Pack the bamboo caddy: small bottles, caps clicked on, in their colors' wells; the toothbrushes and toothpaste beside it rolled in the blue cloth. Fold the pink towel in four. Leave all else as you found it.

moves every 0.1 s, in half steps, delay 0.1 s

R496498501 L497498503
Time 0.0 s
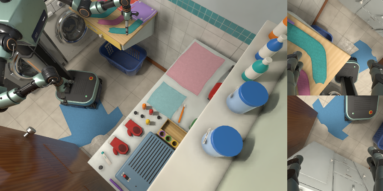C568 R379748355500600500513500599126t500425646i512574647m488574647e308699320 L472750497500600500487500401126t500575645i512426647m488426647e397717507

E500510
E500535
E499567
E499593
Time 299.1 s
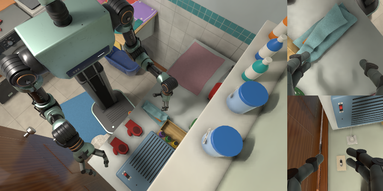C568 R450705243549564441577500564045t500468645i512531646m488530646e372715318 L533766343493600493495507600100t500559645i512442646m488442647e487715410

L481504473501534496500
L484508476501534496500
L484512479501534496500
L485512480501534496500
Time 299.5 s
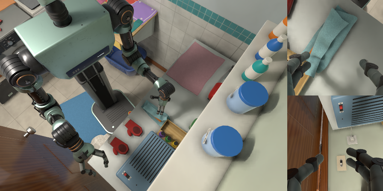C568 R450705243549564441577500564045t500468645i512531646m488530646e372715318 L529768338495600496520505598100t500559645i512442646m488442647e482716402

L487514481501534496500
L490518484501534496500
L489522488501534496500
L491522492501534496500
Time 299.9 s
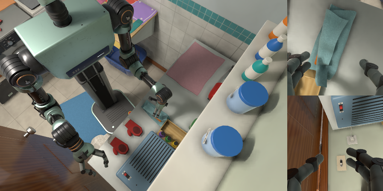C568 R450705243549564441577500564045t500468645i512531646m488530646e372715318 L527772334497600498544503590100t500559645i512442646m488442647e478716396

L492526494501532496500
L495532496503524497500
L496538499501516498500
L497542500
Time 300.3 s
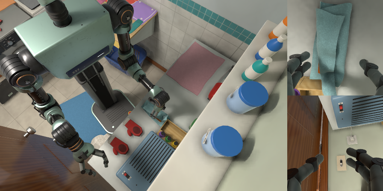C568 R450705243549564441577500564045t500468645i512531646m488530646e372715318 L526779332499600500562501578100t500559645i512442646m488442647e476715394

L500540500498502499500
L500524500
L500506503
hold
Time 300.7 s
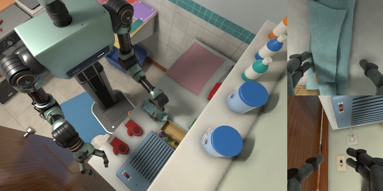C568 R450705243549564441577500564045t500468645i512531646m488530646e372715318 L526786332499600500564501577100t500559645i512442646m488442647e476715393

L499498502
hold
L499502502
L500504503501500498500
L503506505
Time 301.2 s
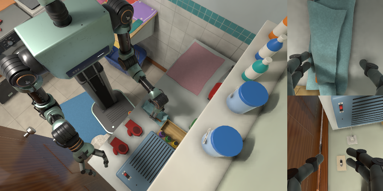C568 R450705243549564441577500564045t500468645i512531646m488530646e372715318 L526786332499600500563501577100t500559645i512442646m488442647e476715394

L505504507
L508502515
L512498520
L517498527
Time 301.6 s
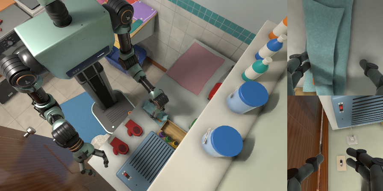C568 R450705242549564441577500564045t500468645i512531646m488530646e372715318 L527787333500600500563500577100t500559645i512442646m488442647e477715394

L520498530
L520500530
L518500528
L517498527
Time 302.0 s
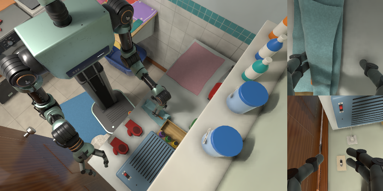C568 R450705243549564441577500564045t500468645i512531646m488530646e372715318 L531787339500600500564500577100t500559645i512442646m488442646e480716399

L516498524
L518498525m500501500
L518498525
L515498523
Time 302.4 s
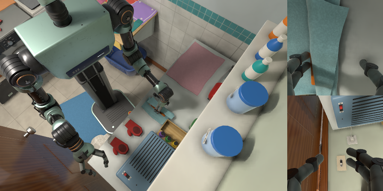C568 R450705243549564441577500564045t500468645i512531646m488530646e372715318 L535787344500600500563500577100t500559645i512442646m488441646e483716404

L512498520
L510498516
L507500511
L505500507
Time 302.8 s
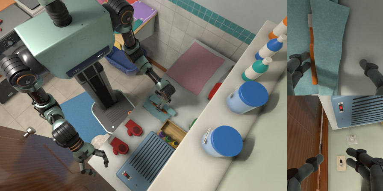C568 R450705243549564441577500564045t500468645i512531646m488530646e372715318 L538787348500600500563500577100t500559645i512441646m488442646e486716407

hold
L499498502
hold
hold
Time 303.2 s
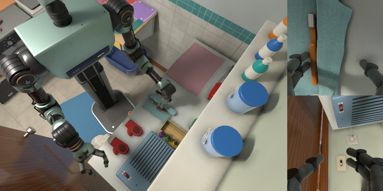C568 R450705243549564441577500564045t500468645i512531646m488530646e372715318 L538787349500600500563500577100t500559645i512441646m488442646e487716408

hold
L499496502499502502500i500501500
L497494503495502503500m500501500
L497494503493500505500t500496501i500504501m500504501
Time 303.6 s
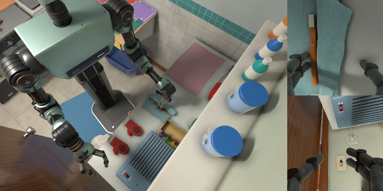C568 R450705243549564441577500564045t500468645i512531646m488530646e372715318 L538787349500600500564500577100t500559645i512442646m488442646e487716408

L497494503492500506500t500492501i500507501m500507501
L499494502492500506500t500498501i500503501m500503501
L496494502491500508500t500494500i500506500m500506500
L494494500491500508500t500488500i500510500m500510500
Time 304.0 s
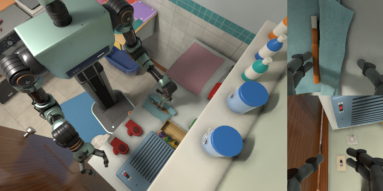C568 R450705243549564441577500564045t500468645i512531646m488530646e372715318 L538786349495600495564507577090t500554646i512446647m488446647e488715411

L494494500491500508500
L494496498491500508500t500504499i500497499m500497499
L493496496491500508500
L490496494492500506500
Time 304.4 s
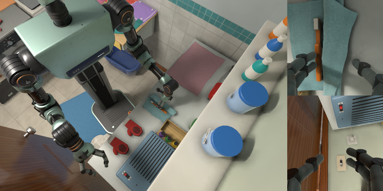C568 R450705243549564441577500564045t500468645i512531646m488530646e372715318 L537785348489599488563516576073t500545646i512454647m488454647e491715414

L486496488493500505500i500497500m500497500
L481496482495500503500t500501500
L478494479495500503500
L484482484
